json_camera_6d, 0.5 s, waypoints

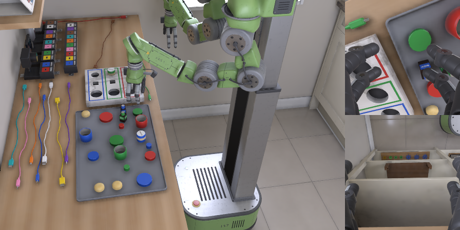R -15 -425 2239, -3 75 66, 17 65 -74, 126, tips 18 -74 147, 18 74 147, -18 74 147, -18 -74 147. L -155 -84 1724, -3 75 66, -19 65 -74, 61, tips 19 39 147, 18 -38 147, -18 -38 146, -18 38 146. Base. Camera 1157, 3 -75 -66
{"right": {"position": [-0.015, -0.425, 2.239], "rotation": [0.984, -0.095, 0.147, 0.174, 0.653, -0.737], "gripper": 0.126, "thumb": [0.018, -0.074, 0.147], "index": [0.018, 0.074, 0.147], "middle": [-0.018, 0.074, 0.147], "ring": [-0.018, -0.074, 0.147]}, "left": {"position": [-0.155, -0.084, 1.724], "rotation": [0.982, 0.146, -0.122, -0.188, 0.646, -0.740], "gripper": 0.061, "thumb": [0.019, 0.039, 0.147], "index": [0.018, -0.038, 0.147], "middle": [-0.018, -0.038, 0.146], "ring": [-0.018, 0.038, 0.146]}, "base": [0.000, 0.000, 0.000]}

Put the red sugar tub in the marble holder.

{"right": {"position": [-0.015, -0.424, 2.238], "rotation": [0.984, -0.095, 0.148, 0.174, 0.655, -0.736], "gripper": 0.126, "thumb": [0.018, -0.074, 0.147], "index": [0.018, 0.074, 0.147], "middle": [-0.018, 0.074, 0.147], "ring": [-0.018, -0.074, 0.147]}, "left": {"position": [-0.131, -0.019, 1.656], "rotation": [0.897, -0.275, 0.345, 0.441, 0.601, -0.667], "gripper": 0.061, "thumb": [0.019, 0.039, 0.147], "index": [0.018, -0.039, 0.147], "middle": [-0.018, -0.038, 0.146], "ring": [-0.018, 0.038, 0.146]}, "base": [0.000, 0.000, 0.000]}
